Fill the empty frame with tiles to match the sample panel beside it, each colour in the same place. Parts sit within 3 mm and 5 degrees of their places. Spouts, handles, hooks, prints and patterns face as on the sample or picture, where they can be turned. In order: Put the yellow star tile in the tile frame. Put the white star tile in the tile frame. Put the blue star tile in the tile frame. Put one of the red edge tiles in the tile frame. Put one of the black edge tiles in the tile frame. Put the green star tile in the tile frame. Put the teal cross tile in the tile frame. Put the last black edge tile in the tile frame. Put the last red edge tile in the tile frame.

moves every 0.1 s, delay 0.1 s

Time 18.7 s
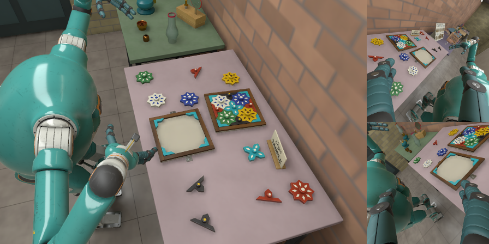C551 R464673372506553584584543467126t500425646i512574647m488574647e419697295 L439642499561540431443461428126t500575645i512426647m488426647e377681573

hold
R500497500e506503502 L499497500e506500500
R499490500e514504506 L499490500e515496501
R499481500500500499500e519500509 L499481499500500499500e519489501
R499474500e520492510 L499474499e519481500
R499472499e519487509 L499472500e517478500
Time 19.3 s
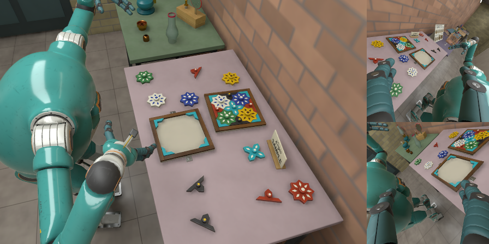C551 R464667372506553585585542468126t500425646i512574647m488574647e424697297 L439636499561539431443461427126t500575645i512426647m488426647e382678573

R500476499500500500500e513486508 L500477500e512480499
R500480500e510488509 L500480499e510482498
R501484500e507490510 L501484500e510486498
R502493500500500501500e506497510 L503493500500500501500e511495497
R502500501e505503507 L503501500e509501498
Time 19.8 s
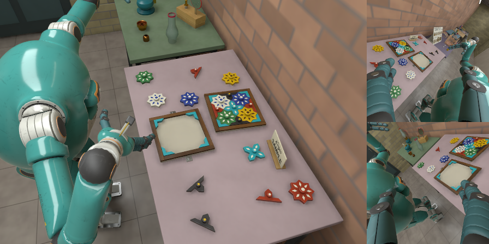C551 R464655372506553585585542468126t500425646i512574647m488574647e432690302 L439624499561539431443461427126t500575645i512426647m488426647e389668572

Re503503503 L502502500e505502499
R500500500
hold
hold
hold
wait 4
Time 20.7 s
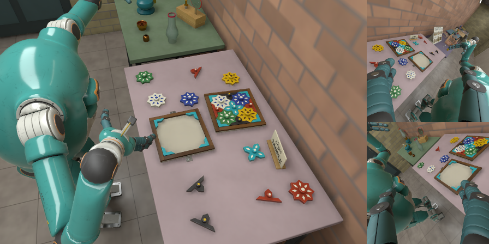C551 R465656372506553585584543468126t500425646i512574647m488574647e433691304 L439625499561540431444460427126t500575645i512426647m488426647e392669572

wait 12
R501500500t500501500i500499500m500499500 L502501500500501500500t500499500i500501500m500501500
R505503503498501502500t500509500i500491500m500491500 L510505500499502501500t500491500i500509500m500509500
R511506506496503504500t500512500i500488500m500488500 L520511500498502501500t500488500i500512500m500512500
R515509508495504505500t500511500i500489500m500489500 L531516501498502502500t500489500i500511500m500511500
R518511509494505505500t500508499i500490499m500490499 L537520501498503502500t500492500i500511500m500511500
R522514510493506506500t500507500i500489500m500489500 L542523501498503503500t500493500i500511500m500511500
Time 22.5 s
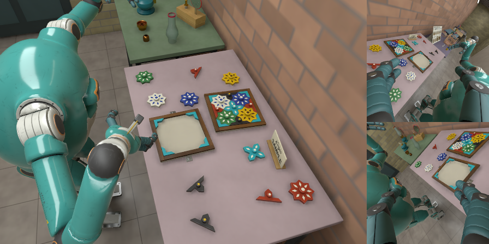C551 R469658374506557582581545463109t500436646i512562647m488562647e434688303 L447629499558539429442458430109t500564646i512437647m488437647e393672571

R526516511492507507500t500506500i500489500m500489500 L545525500499503503500t500494500i500511500m500511500
R529518511490508507500t500506500i500488500m500488500 L546525500500502503500t500494500i500511500m500511500
R529519510489509506500t500507499i500489496m500489496 L546525500501502503500t500494500i500511497m500511497e509492500
R528519508490509506500t500508500i500489492m500489492 L546525501502501503500t500493500i500511493m500511493
R527518505490508505500t500508500i500487485m500487485 L545525500503500503500t500492500i500512487m500512487
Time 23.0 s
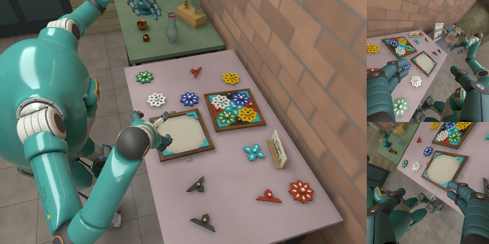C551 R482668380508571570570546445082t500446646i512545646m488545646e438677301 L471642500552542425441454434084t500554646i512454646m488454646e397673571

R526518503489508504500t500509497i500488487m500488487 L545526500505500503500t500491497i500512486m500512486
R524518502489508503500t500509494i500489492m500489492 L545525500506500503500t500491494i500511491m500511491
R524518501489508503500t500509490i500490497m500490497 L546525500507499503500t500491491i500510496m500510496
R524519499489508502500t500512486i500493499m500493499 L546525499507499503500t500490488i500508499m500508499
R525521496487509501500t500511489i500494499m500494499 L545526499508498503500t500489489
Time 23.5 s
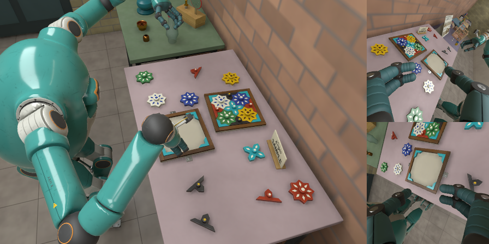C551 R496678381510584553557538427050t500460640i512527631m488527631e445666303 L495657501548551429444456430052t500541641i512472631m488472631e410668568

R525523493486509501500t500508494i500495500m500495500 L545527499510497503500t500491492
R524524490486509500500t500506498i500496500m500496500 L544527499511497504500t500493497
R522525487486509498500t500505500i500497500m500497500 L544527498512497504500t500494499
R520525484486510497500t500506500 L544527498513496504500t500505503i500501499m500501499
R518525482486510496500t500504500 L543528499514495503500t500497500i500500499m500500499
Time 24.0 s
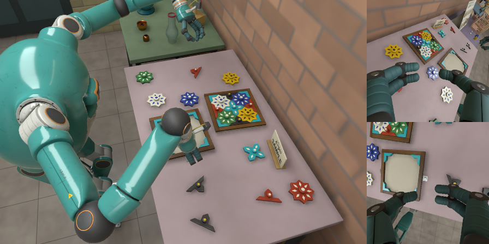C551 R509691376517595528544518412029t500473629i512520631m488520631e453664309 L519672502546566441450465421033t500527629i512477631m488477631e431668559

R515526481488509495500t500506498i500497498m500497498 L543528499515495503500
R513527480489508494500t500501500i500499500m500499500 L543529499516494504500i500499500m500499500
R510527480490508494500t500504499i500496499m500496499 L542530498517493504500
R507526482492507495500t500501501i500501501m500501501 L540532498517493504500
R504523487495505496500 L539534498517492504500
